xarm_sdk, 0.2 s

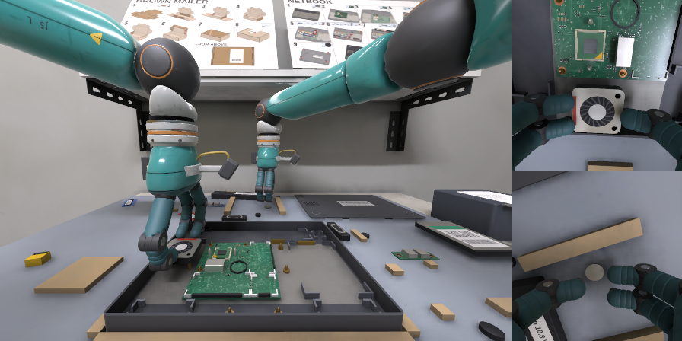R 648 -34 830, 0 1 -100, -97 26 0, 18, tips 0 -18 129, 12 17 130, -12 16 130. L 417 107 831, 1 0 -100, -100 0 -1, 39, tips 0 29 130, 12 -27 131, -12 -27 131. Base. Head 0 8. Camera 189 0 977, 99 0 -14, 0 -100 0
right.set_servo_cartesian([647.6, -34.3, 829.7, 179.7, 0.2, -105.1])
right.set_gripper_position(121)
right.move_thumb(0.0, -18.3, 129.4)
right.move_index(11.5, 17.0, 130.3)
right.move_middle(-11.5, 16.5, 130.3)
left.set_servo_cartesian([417.4, 107.0, 831.4, -179.5, 0.3, -90.0])
left.set_gripper_position(262)
left.move_thumb(0.0, 29.2, 129.9)
left.move_index(11.5, -26.8, 130.8)
left.move_middle(-11.5, -26.7, 131.1)
base.move(0.0, 0.0, 0.0)
head.move(-0.1, 7.9)

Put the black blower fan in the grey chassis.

right.set_servo_cartesian([647.5, -34.4, 829.5, 179.7, 0.2, -105.1])
right.set_gripper_position(122)
right.move_thumb(0.0, -18.4, 129.2)
right.move_index(11.5, 17.3, 130.4)
right.move_middle(-11.5, 16.8, 130.4)
left.set_servo_cartesian([417.5, 106.9, 829.8, -179.5, 0.3, -90.0])
left.set_gripper_position(162)
left.move_thumb(0.0, 24.3, 128.0)
left.move_index(11.5, -23.7, 129.7)
left.move_middle(-11.5, -23.6, 130.0)
base.move(0.0, -0.1, 0.0)
